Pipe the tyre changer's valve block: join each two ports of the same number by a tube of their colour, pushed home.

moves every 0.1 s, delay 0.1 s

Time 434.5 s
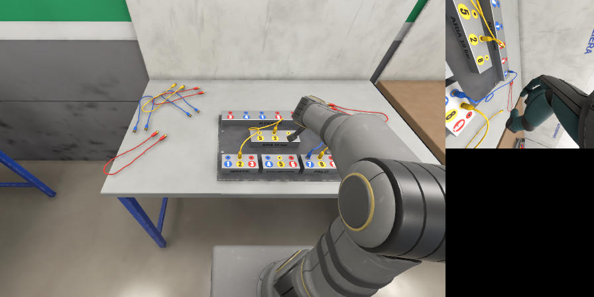C550 R578614370568574501501498600018t514518590i514561591m505537562e540548271 E500550

B555500499
B550501499
B539501499
B523500500
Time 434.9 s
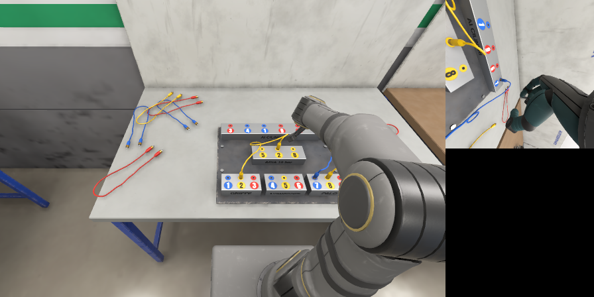C550 R578615369568574500501498600018t514518590i514561591m505537562e540548271 E500550

hold
hold
hold
hold
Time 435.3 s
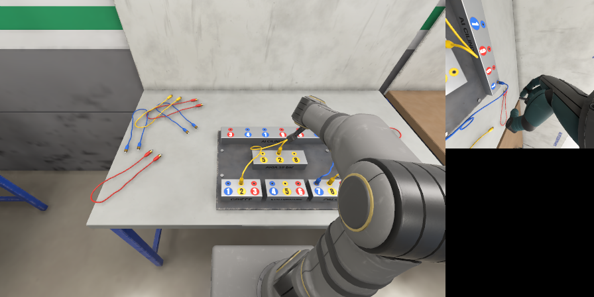C550 R578615370568574501501498600018t514518590i514561591m505537562e540548272 E500550

hold
hold
hold
R509489502500507505500
R519481503501515510500
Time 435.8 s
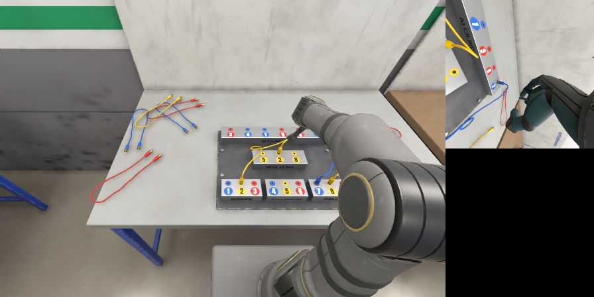C550 R578615370568574501501498600018t514518590i514561591m505537562e540548272 E500550

R535480504502523516500
R547487504503528520500
R554494504505530522500
R556497504507531523500
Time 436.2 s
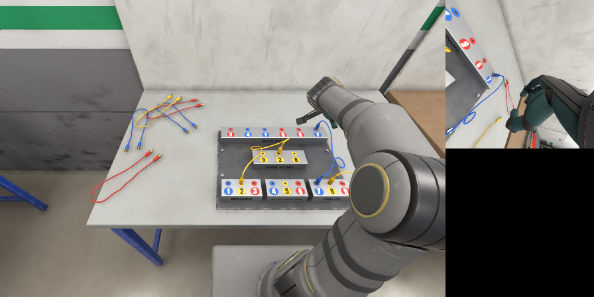C550 R588610370553584488525498597018t514518590i514561591m505537562e545549274 E500550

R555499503509532522500
R553500502511532521500
R551503501513533519500
R549505501515533518500
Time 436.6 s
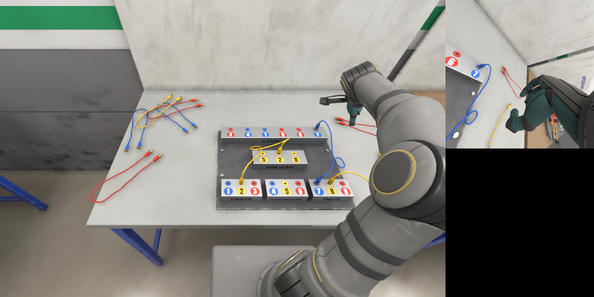C550 R603610371527595483556499583018t514518590i514561591m505537562e557553280 E500550

R547508500516532516500
R544511500518532515500
R542515499519532514500
R540518498520532512500
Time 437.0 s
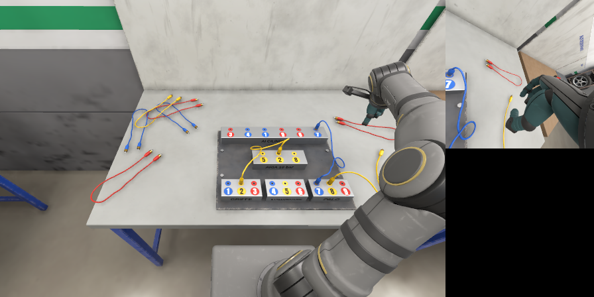C550 R617612371505600495581499558018t514518590i514561591m505537562e564557284 E500550

R538521498521532510500
R536524497522532508500
R533528497523532506500
R531531497524532505500
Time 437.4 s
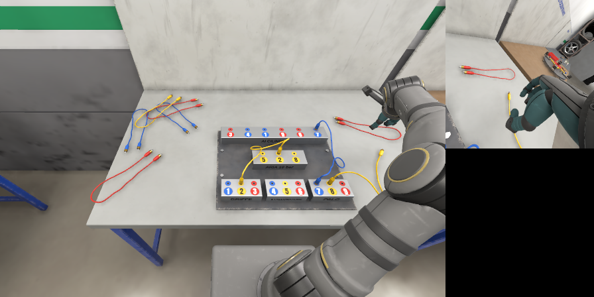C550 R630620371496598520597499523018t514518590i514561591m505537562e569561286 E500550

R529534496524532503500
R529536496524533501500
R528537496524533498500
R528539497523532496500
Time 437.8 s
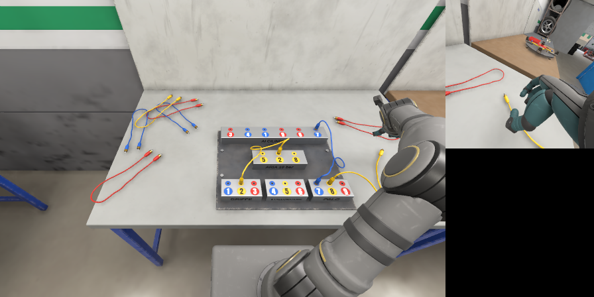C550 R638629371503591542600500493018t514518590i514561591m505537562e570562288 E500550

R529542498523532494500
R530544499523532493500
R531546501521531491500
R530545504519527490500
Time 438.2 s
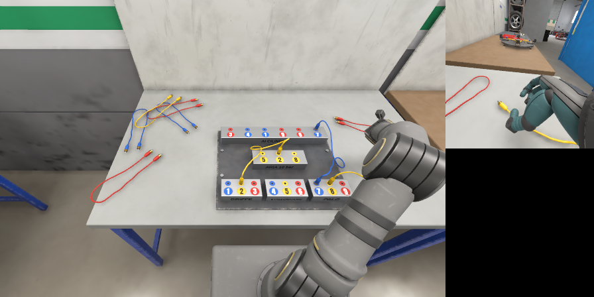C550 R648642370525578557592500460018t514518590i514561591m505537562e569568297 E500550

R525541507513520492500
R519534509
R511523507
hold
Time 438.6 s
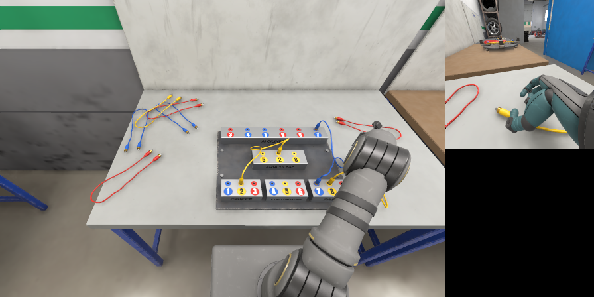C550 R656655373543567560581500441018t514518590i514561591m505537562e571583309 E500550

hold
hold
hold
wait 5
R503504506500502500500
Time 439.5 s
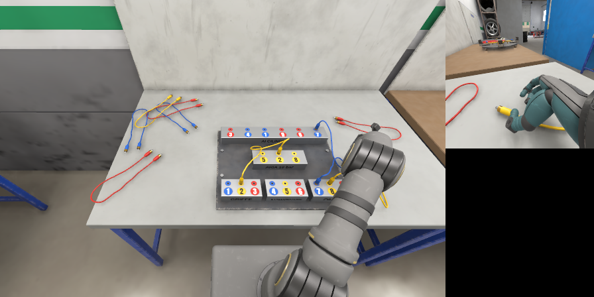C550 R657656373544567560581500441018t514518590i514561591m505537562e571584309 E500550

R507510511500503500500
R509516514500504500500
R509519513500504500500
R506518509
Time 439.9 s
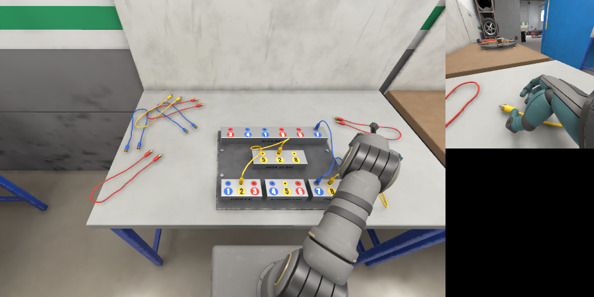C550 R659660376546567558579500438018t514518590i514561591m505537562e573591311 E500550

R503516506500502499500
R501511503
hold
hold
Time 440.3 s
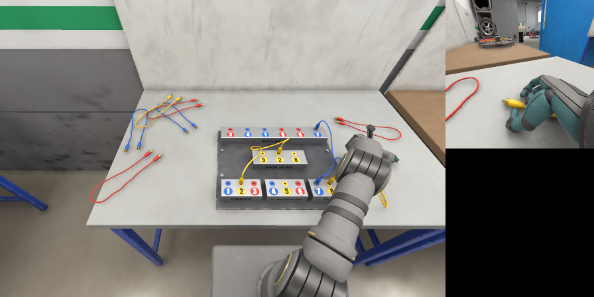C550 R660664378547567557578500437018t514518590i514561591m505537562e574596313 E500550

R500501500t500503500i500497500
Rt500505500i500495500
hold
Ri501495500
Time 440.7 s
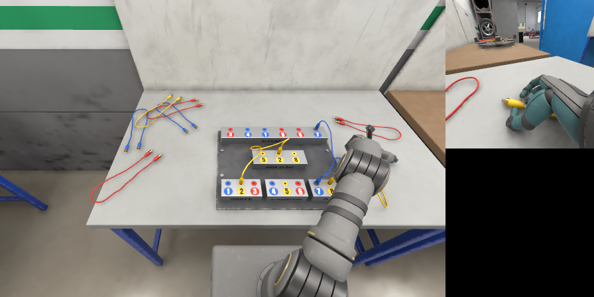C550 R660664378547567558578499437014t515521590i514558591m505537562e574596313 E500550

Ri501495500
Rt500502500
Ri500495500
Rt499503500i500496500
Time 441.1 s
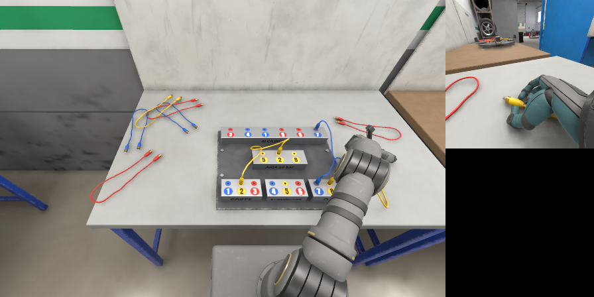C550 R660664378547567558578500437009t515523590i515553591m505537562e574596313 E500550

Rt499504500i500496500
Ri500496500
Rt499499500i500495500
Rt499502499i500498499
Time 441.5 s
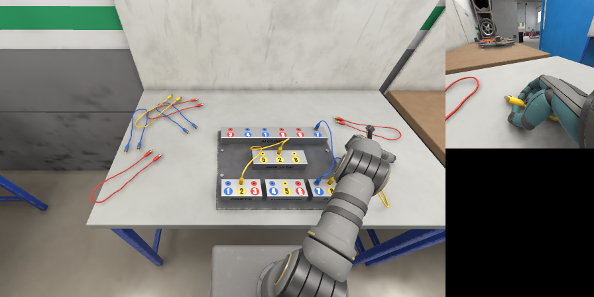C550 R660664378547567558578499437005t515525591i515549592m505536562e574596313 E500550

Rt500507497i501494497m500500498
Rt501512495i502490494m500500497
R500499500t501513495i502489494
R500490500t501511496i502491495m500500497
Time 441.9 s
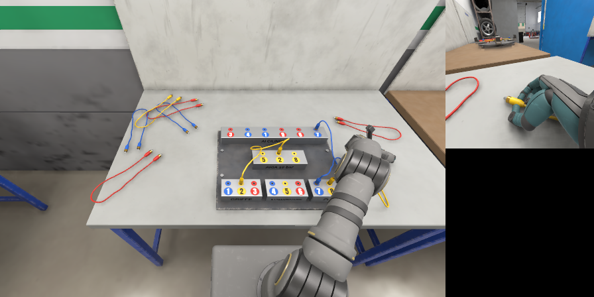C550 R660664378547567557578499437003t515526590i516547591m505537561e574596313 E500550

R500479500t500507498i501494497
R500467500t500506498i499495498
R500461500m500500497
R500469500
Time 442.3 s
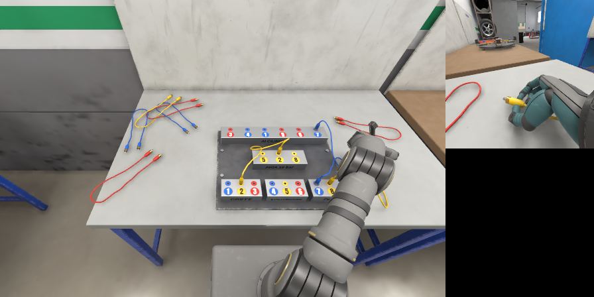C550 R660658378547567558578499437004t515526591i516547592m505537559e574593312 E500550

R500480500t501507497m500500497
hold
hold
Ri501494497m500500498
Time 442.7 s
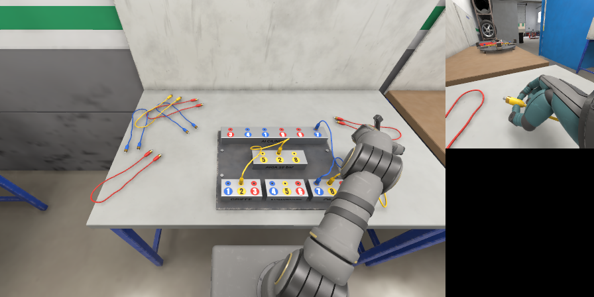C550 R660652378547567557578499437004t515526590i516547592m505537557e574588310 E500550

hold
B500501500
Rm500500498 B504509500
B510522501
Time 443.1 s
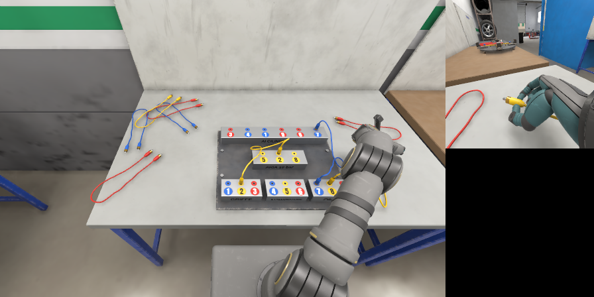C550 R660652378547567558578500437004t515526590i516547592m505538555e573588310 E500550

R498499501500500500500 B517537501
R496499502 B521547502
B522549502
B520544502
